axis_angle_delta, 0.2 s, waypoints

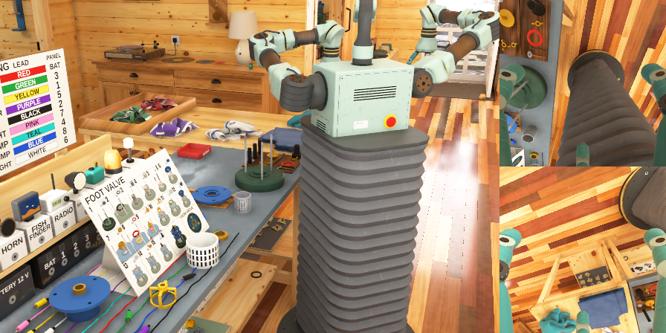R 373 -501 1169, 0 0 -100, 0 100 0, 142, tips 0 -82 147, 71 41 147, -71 41 147. L 377 -71 1117, 0 0 -100, 0 -100 0, 141, tips 0 79 147, 68 -39 147, -68 -39 147. Base. Camera -1446 851 1601, 89 -29 -36, -31 -95 -1

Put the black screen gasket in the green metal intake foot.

right position: 0.0 -0.1 0.0
left position: 0.3 4.3 0.9; rotation: 0.05 0.03 1.00 1.5; gripper: 12.1; thumb: 0.0 -1.1 0.0; index: -1.0 0.6 0.0; middle: 1.0 0.6 0.0
base: 0.0 0.0 0.0
